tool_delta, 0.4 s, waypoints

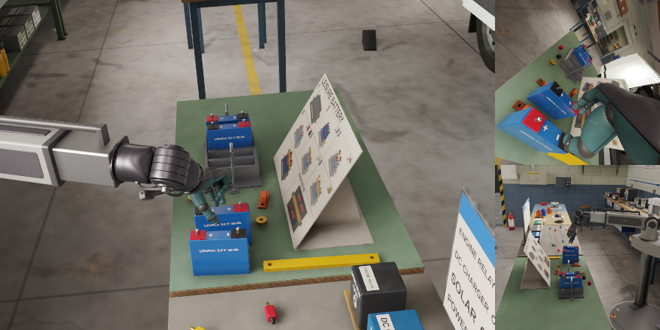R -110 786 1064, 35 94 2, 9 -5 99, 47, tips 15 17 122, 24 78 123, 6 78 122, -9 32 78, -18 32 70. Base. Camera 949, -3 54 84, 100 5 0

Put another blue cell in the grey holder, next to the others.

R505482510501501487499t500500500i500500500m500501500r500500500l500500500 B500500500
